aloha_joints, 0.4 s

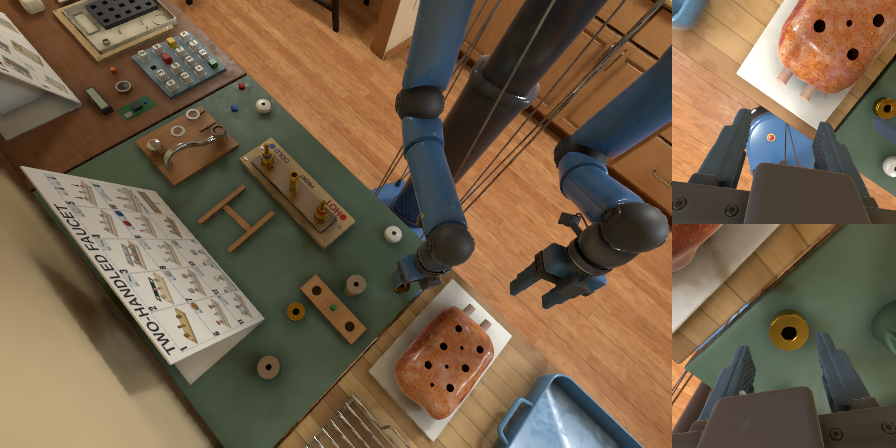R joints -35 15 83 0 -98 -10, 444 43 936, 0 0 -100, 71 -70 0, 58. L joints 5 -9 135 0 -112 6, 393 243 1073, 25 2 -97, 19 -98 3, 58. Torso joints 830. Base. Camera 771 -78 1702, -41 -11 -91, -52 85 13
[0.089, -0.155, 2.363, 0.001, -1.954, 0.106, 0.62, -0.617, 0.256, 1.451, -0.001, -1.709, -0.176, 0.62, 0.830, 0.000, 0.000, 0.000]

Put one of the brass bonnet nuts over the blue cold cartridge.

[0.089, -0.154, 2.362, 0.001, -1.954, 0.106, 0.62, -0.605, 0.272, 1.353, -0.001, -1.628, -0.188, 0.62, 0.830, 0.000, 0.000, 0.000]
